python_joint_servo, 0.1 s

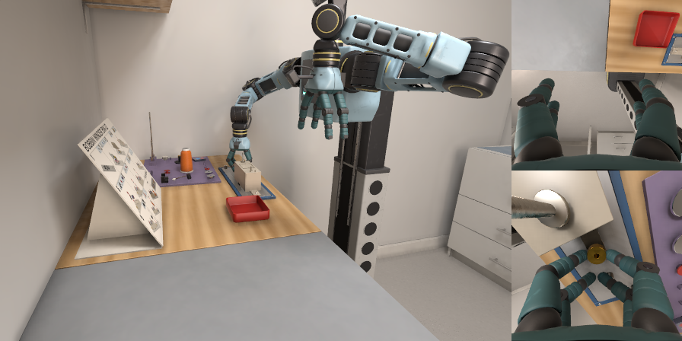R joints 50 67 -83 130 -122 78 -89, 318 -218 35, 0 0 -100, 90 -43 0, 22, tips 18 -19 131, 19 19 131, -19 9 128, -19 -9 128. L joints 97 103 -75 137 -75 106 -54, 286 361 292, 0 0 -100, 0 -100 0, 112, tips 19 66 131, 19 -66 131, -19 -66 131, -19 66 131. Torso joints 752. Base. Camera 658 1001 406, -30 -91 -29, -95 31 2
right.servo_j([0.868, 1.161, -1.448, 2.266, -2.124, 1.355, -1.553])
right.gripper.move(0.022)
right.move_thumb(0.018, -0.019, 0.131)
right.move_index(0.019, 0.019, 0.131)
right.move_middle(-0.019, 0.009, 0.128)
right.move_ring(-0.019, -0.009, 0.128)
left.servo_j([1.696, 1.801, -1.310, 2.399, -1.302, 1.848, -0.938])
left.gripper.move(0.112)
left.move_thumb(0.019, 0.066, 0.131)
left.move_index(0.019, -0.066, 0.131)
left.move_middle(-0.019, -0.066, 0.131)
left.move_ring(-0.019, 0.066, 0.131)
torso.move(0.752)
base.move(0.000, 0.000, 0.000)

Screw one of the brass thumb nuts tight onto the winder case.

right.servo_j([0.929, 1.144, -1.490, 2.229, -2.096, 1.347, -2.194])
right.gripper.move(0.030)
right.move_thumb(0.018, -0.024, 0.131)
right.move_index(0.019, 0.024, 0.131)
right.move_middle(-0.019, 0.017, 0.129)
right.move_ring(-0.019, -0.017, 0.129)
